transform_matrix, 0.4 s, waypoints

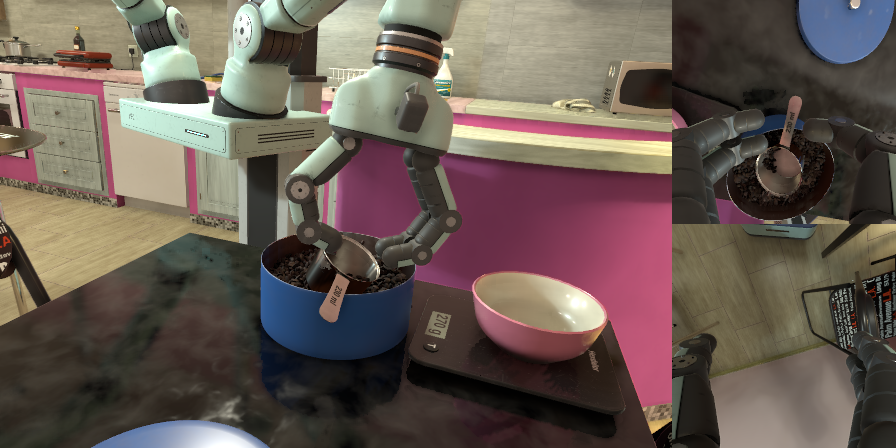R 659 62 977, 0 0 -100, 0 100 0, 152, tips 0 -92 177, 15 90 178, -15 90 178. L 424 802 892, 19 -4 -98, 74 -65 17, 38, tips 0 31 158, 15 -29 160, -15 -29 160. Camera 760 1061 1074, -71 -62 -33, -67 74 6
right matrix: -1.000 0.000 0.001 0.659 0.000 1.000 0.000 0.062 -0.001 0.000 -1.000 0.977; gripper: 0.152; thumb: 0.000 -0.092 0.177; index: 0.015 0.090 0.178; middle: -0.015 0.090 0.178
left matrix: 0.646 0.738 0.193 0.424 0.757 -0.652 -0.041 0.802 0.095 0.173 -0.980 0.892; gripper: 0.038; thumb: 0.000 0.031 0.158; index: 0.015 -0.029 0.160; middle: -0.015 -0.029 0.160

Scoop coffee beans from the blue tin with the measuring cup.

left matrix: 0.853 0.500 0.152 0.431 0.519 -0.779 -0.352 0.798 -0.058 0.379 -0.924 0.868; gripper: 0.037
